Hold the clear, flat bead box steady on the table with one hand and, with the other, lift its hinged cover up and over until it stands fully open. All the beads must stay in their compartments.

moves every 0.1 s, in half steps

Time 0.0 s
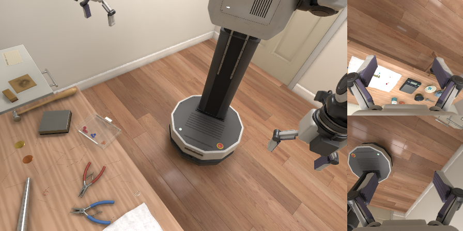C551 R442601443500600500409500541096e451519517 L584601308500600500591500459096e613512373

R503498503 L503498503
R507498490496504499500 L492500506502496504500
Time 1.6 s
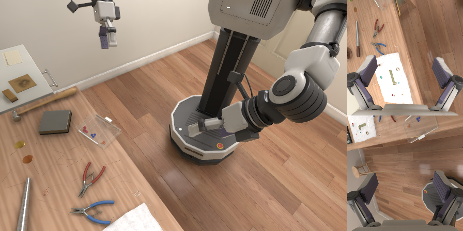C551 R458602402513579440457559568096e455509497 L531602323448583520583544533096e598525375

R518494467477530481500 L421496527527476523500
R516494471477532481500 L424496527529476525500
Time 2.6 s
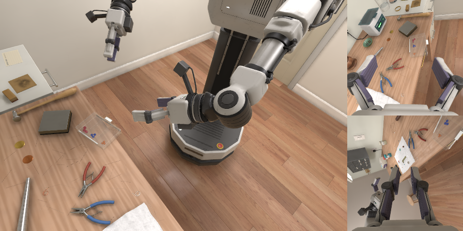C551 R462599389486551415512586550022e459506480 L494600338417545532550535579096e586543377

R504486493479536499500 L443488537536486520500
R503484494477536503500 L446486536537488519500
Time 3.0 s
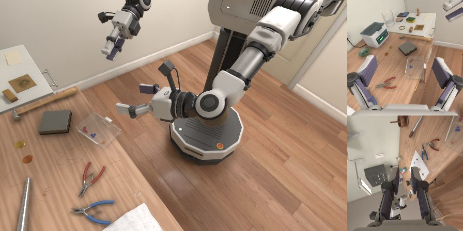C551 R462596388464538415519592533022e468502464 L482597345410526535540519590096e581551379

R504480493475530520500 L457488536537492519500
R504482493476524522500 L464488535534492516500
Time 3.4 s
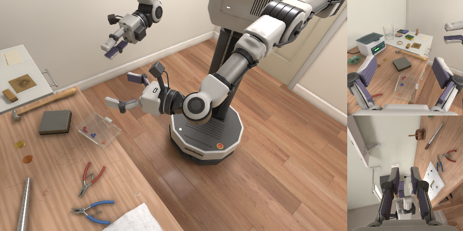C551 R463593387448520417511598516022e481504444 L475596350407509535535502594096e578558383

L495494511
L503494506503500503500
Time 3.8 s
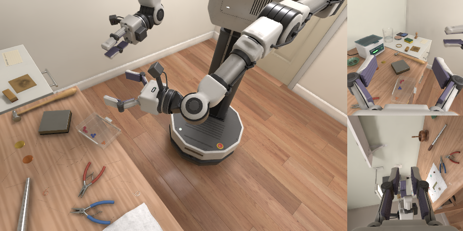C551 R463592387447518417510598515022e483505441 L474595351406507535535500594096e577560383

hold
hold
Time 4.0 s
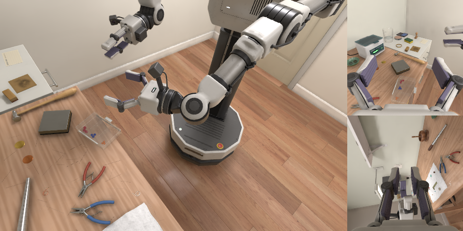C551 R463592386447518417510598515022e484505440 L474595351406507535535500594096e577560383

L507498504
R504496501 L510496507
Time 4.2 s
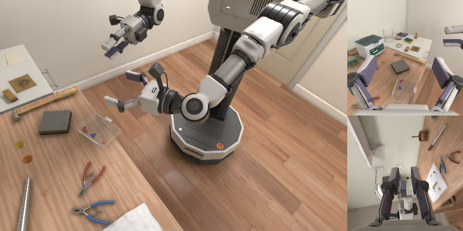C551 R463592386447518417510598515022e484505440 L474596351406507535535500594096e577560383

hold
hold
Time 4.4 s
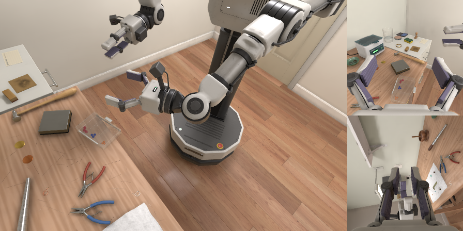C551 R463592386447518417510598515022e484505440 L475595351406506534535500594096e577558383

hold
R504498501
hold
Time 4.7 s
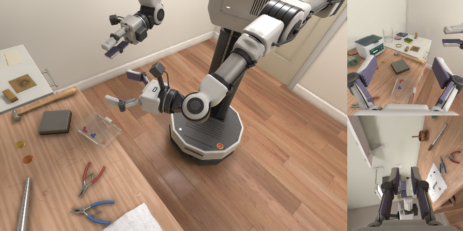C551 R463592386447518417510598515022e484505440 L475595351406507535535500594096e577558383

hold
R503504503e500512497 L504504504e501518499
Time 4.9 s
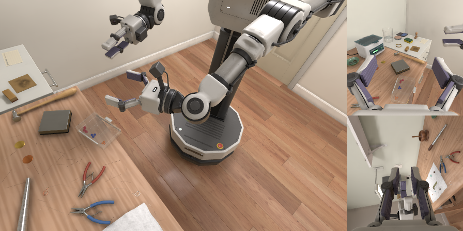C551 R463592386447518417510598515022e484505440 L475595351406507535535500594096e577558383

R503514503e500522497 L504514504e501528499
R501526501e500532497 L504526504e501538499
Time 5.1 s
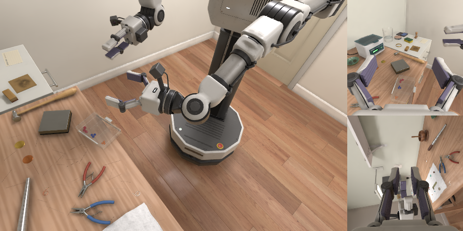C551 R463594387447518417510598515022e484506440 L475597352406507534535500594096e577559383

R503534500e500540497 L504532501e501546499
R503542500e500548494 L506542503e503556497
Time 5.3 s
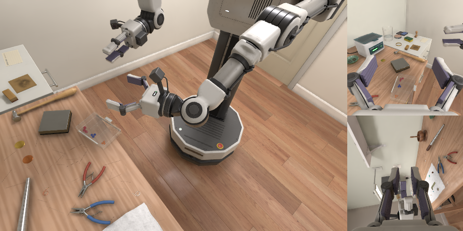C551 R463597387447518417510598515022e484510440 L475600351406507534535500594096e577563383

R504552501e498556490 L506550503e503564497
R503550500e498556490 L506550503500500500500e503564497
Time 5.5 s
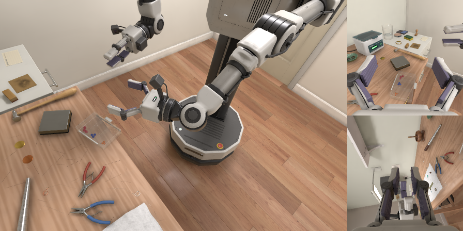C551 R463602386447518417510598515022e484515439 L475606351406507535535500594096e577568383

R501544501e500550494 L504544501e501558499
R503536503e500542500 L504536504e501552499
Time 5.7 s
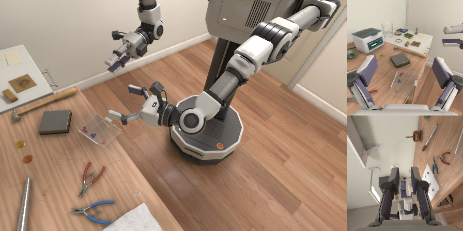C551 R463607386447518417510598515022e484520439 L475611351406507534535500594096e577573383

R504538504e500544500 L504536504e501552499
R504540501e500546497 L504540504e501556499
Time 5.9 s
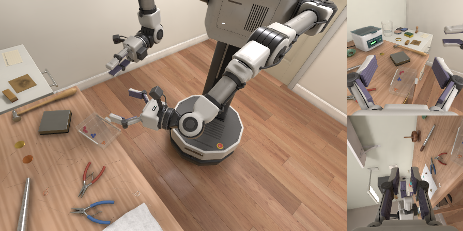C551 R463611387447518417510598515022e484524439 L475614351406507534535500594096e577577383

R503540500e500546497 L506540503e501556499
R503538500e501544499 L506538503e501552499
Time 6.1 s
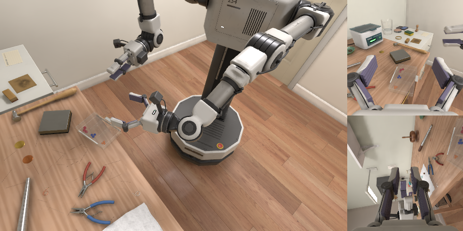C551 R463616387447518417510598515022e484528439 L475619351406507534535500594096e577581383

R501540501e500546497 L506540503e501554499
R503542503e498548496 L504542504e501556499
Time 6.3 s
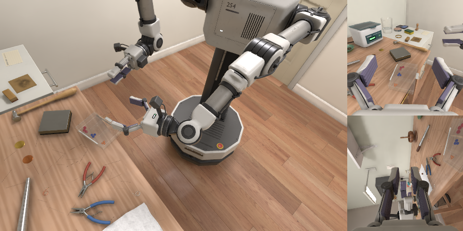C551 R463620386447518417510598515022e484532439 L475623351406507535535500594096e577585383

R501538501e500544497 L503536503e501552499
R503536500e501542499 L503534503e501550499
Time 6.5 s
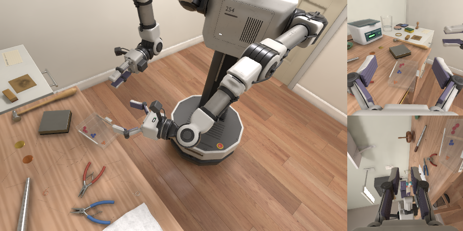C551 R463624387447518417510598515022e484537439 L475627351406507534535500594096e577590383

R503536500e501542499 L504536504e501550499
R503538503e501544499 L506538503e501552499
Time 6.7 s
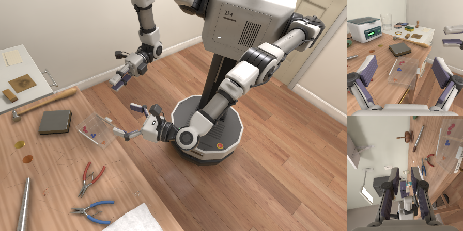C551 R463628386447518417510598515022e484541439 L475631351406507534535500594096e577594383

R503540503e500546497 L506540503e501554499
R503540503e500546497 L504540501e501554499
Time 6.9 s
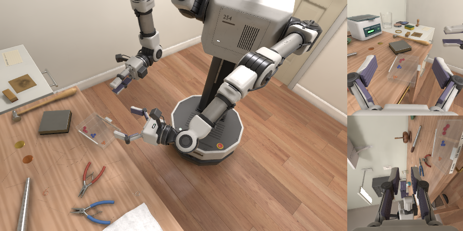C551 R463632387447518417510598515022e484545439 L475635351406507534535500594096e577598383

R503538500e500544497 L503538503e501554499
R503536500e501542499 L503534503e501550499
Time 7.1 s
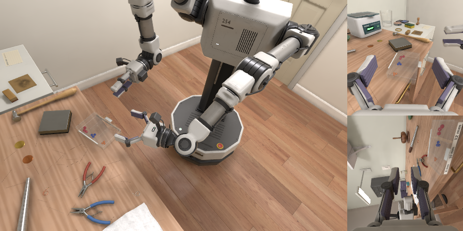C551 R463636387447518417510598515022e484549439 L475640351406507534535500594096e577602383

R501538501e501544499 L504538504e501550499
R501540501e499546499 L504540504e501552499
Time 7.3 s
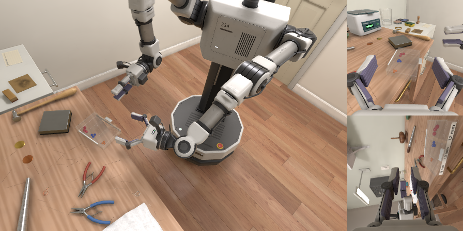C551 R463640386447518417510598515022e484553439 L475643351406507534535500594096e577606383

R501538501e500544497 L504538504e501552499
R503538500e500542497 L504536501e501550499
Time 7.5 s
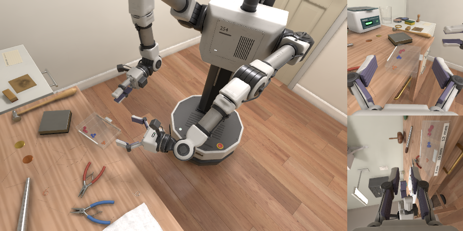C551 R463645386447518417510598515022e484557439 L475648352406507534535500594096e577610383

R504536501e501542499 L504536501e501550499
R503540503e501546499 L506540503e501554499
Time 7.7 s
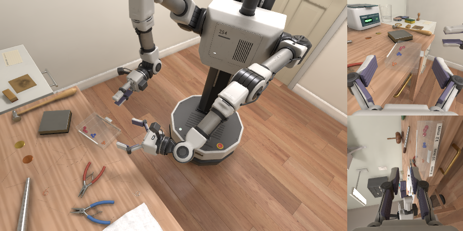C551 R463649386447518417510598515022e484561439 L475652351406507534534500594096e577614383

R501540501e500546497 L504540504e501552499
R501538501e500544497 L503536503e501550499
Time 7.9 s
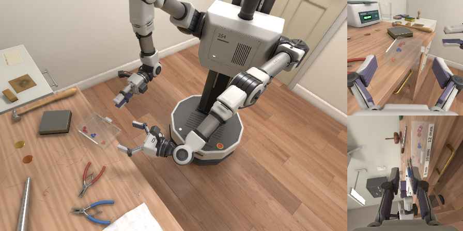C551 R463653387447518417510598515022e484565439 L475656351406507535535500594096e577619383

R503528500e503536503 L503528503e501542499
R504518501e504526507 L506518503e500532500
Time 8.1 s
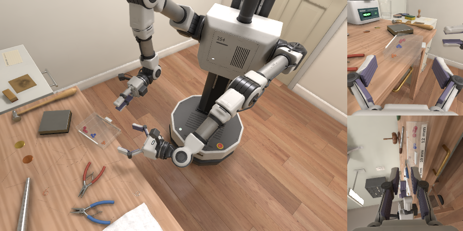C551 R463656386447518417510598515022e484569439 L475659351406507534535500594096e577622383

R503508503 L504508504
hold
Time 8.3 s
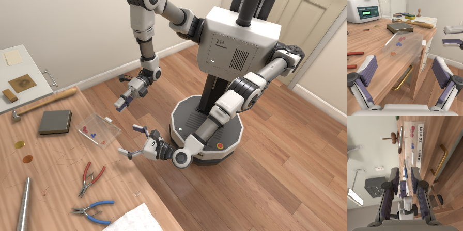C551 R463658387447518417510598515022e484570440 L475661351406507534535500594096e577623383

L503498503
hold
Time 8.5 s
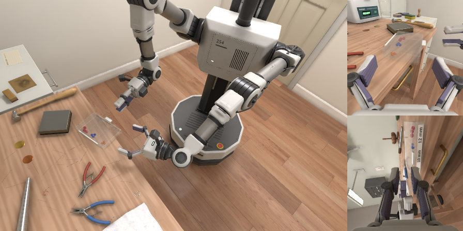C551 R463658387447518417510598515022e484570440 L475661352406507534535500594096e577623383

hold
hold
R496510490 L500504503
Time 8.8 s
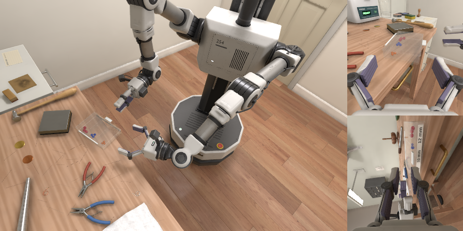C551 R463658387447518417510598515022e484570440 L475661351406507534535500594096e577623383

R488522480 L497512503
R481528471 L493520502
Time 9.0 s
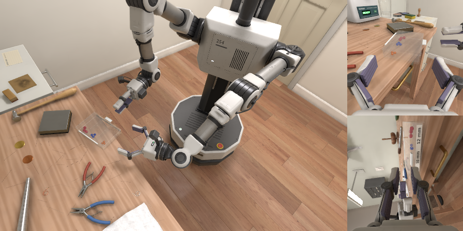C551 R462660385447518417510598515022e484572439 L474662352406507534535500594096e577626383

R478526465500500503500 L492524503
R478518465 L492522503
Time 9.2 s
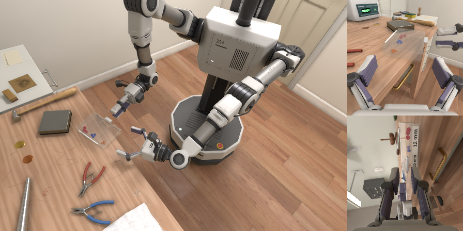C551 R460663381447517417509598515022e483575437 L473664351406507535535500594096e577631383

R482512469 L494520503
R487506479 L497514503
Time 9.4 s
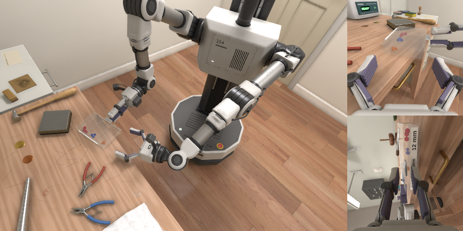C551 R457664378447517417509599515022e483577435 L472667351406507535535500594096e578637383

R493502487 L502508504
R497498494
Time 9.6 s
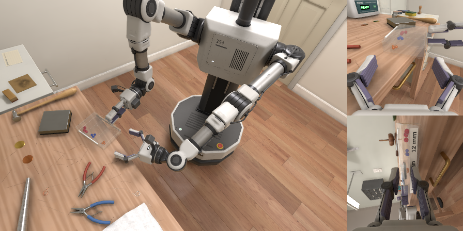C551 R456665376447517417509599515022e483578435 L471668351406507535535500594096e578643384

R501498499
hold
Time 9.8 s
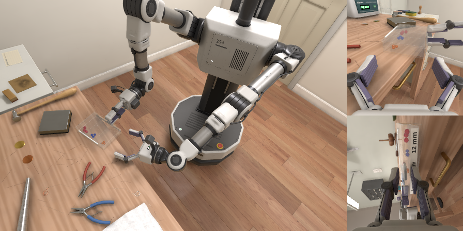C551 R456665376447517417509599515022e483578435 L471668351406507535535500594096e578644384

hold
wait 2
L506496506
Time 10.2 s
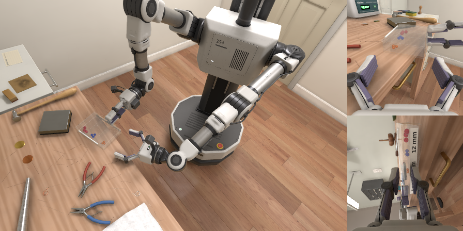C551 R456665376447517417509599515022e483578435 L471668351406507535535500594096e578644384

Le500490500
hold
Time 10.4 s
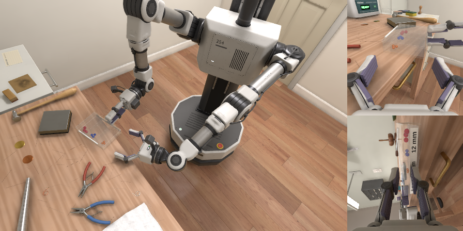C551 R456665376447517417509599515022e483578435 L471668351406507534534500594096e578643384

L507496507
hold
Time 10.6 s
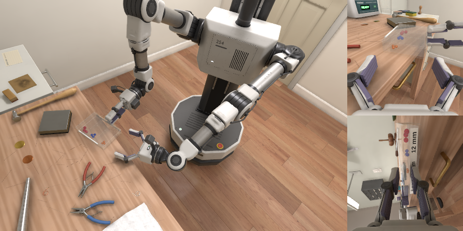C551 R456665376447517417509599515022e483578435 L471668351406507534535500594096e578642384

L506496506
R503496500499500499491
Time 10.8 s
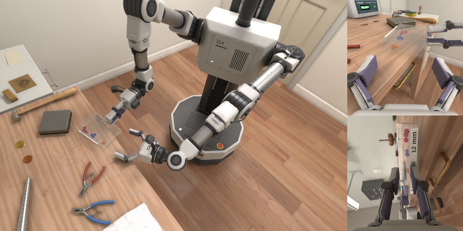C551 R456665376447517417509599515022e483578435 L471668351406507535535500594096e578641384

hold
hold
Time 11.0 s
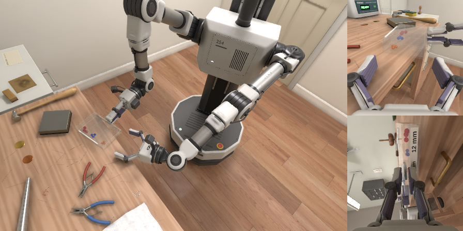C551 R456664376447517417509599514013e483578435 L471668351406507535535500594096e578642384

R501496501
R501496501500500500487
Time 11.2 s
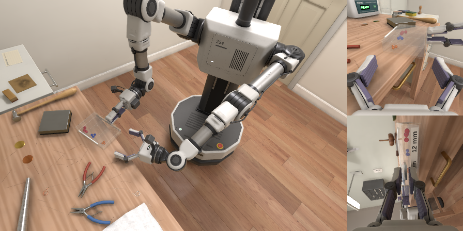C551 R456664376447517417509599514010e483578435 L471668351406507535535500594096e578642384

hold
hold
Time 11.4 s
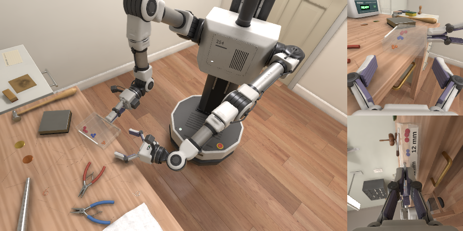C551 R456664376447517417509599514004e483577435 L471668351406507535535500594096e578642384

hold
R504502501501498499500
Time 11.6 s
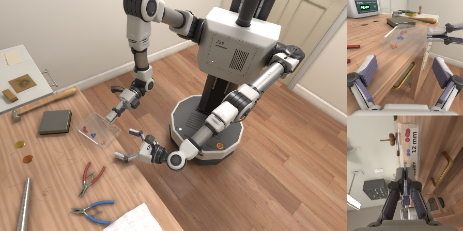C551 R456664376447516417509599513004e483578435 L471668351406507535535500594096e578642384

hold
R506500500501494499500 L506498506
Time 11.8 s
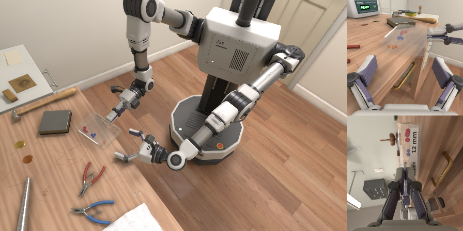C551 R456664376447516417509599513004e483578435 L471668352406507535535500594096e578642384

R508500497501490499500
R510500496503486497500 L504498504
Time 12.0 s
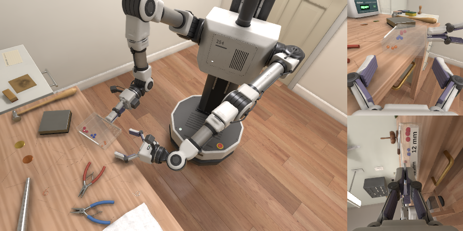C551 R456664375449515415508599513003e482578436 L471668352406507535535500594096e578641384

R511502494504484498500 L504498504
R513502493504482498500
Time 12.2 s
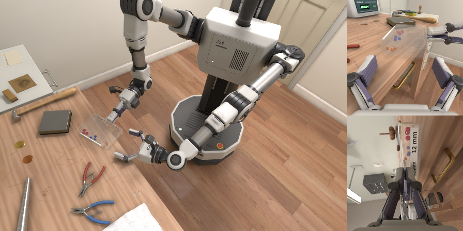C551 R457664375454515413507599513004e480578437 L471668352406507535535500594096e578643384

R513502493504482498500
R511502494504482498500 L507498504
